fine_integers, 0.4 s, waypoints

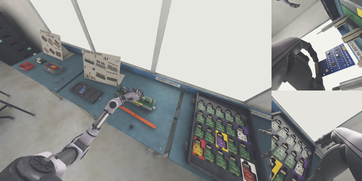R 593 -448 250, 30 -21 -93, 95 12 28, 96, tips 15 -12 123, 26 105 124, 5 106 125, -16 106 122, -40 102 103. L 605 246 174, 100 8 0, -8 98 -19, 19, tips 15 -23 109, 23 -68 110, 5 -45 63, -12 -43 56, -28 -40 51. Base. Camera 222 39 744, 51 32 -80, 53 -85 0
59338,-44823,25009,18710,20413,748,9600,1502,-1204,12307,2592,10541,12444,500,10633,12532,-1610,10618,12174,-3972,10202,10319,60515,24643,17395,-2137,15618,-875,1879,1512,-2291,10916,2281,-6820,11034,500,-4519,6259,-1175,-4255,5567,-2769,-3988,5071,0,0,0

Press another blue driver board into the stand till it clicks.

59336,-44815,25006,18710,20414,749,9600,1499,-1201,12307,2592,10539,12445,500,10631,12533,-1610,10615,12175,-3972,10200,10320,60517,24643,16537,-2075,15633,-942,326,1717,-4270,10082,2179,-5109,10134,500,-4439,6322,-1162,-4237,5577,-2743,-3974,5099,-4,24,0
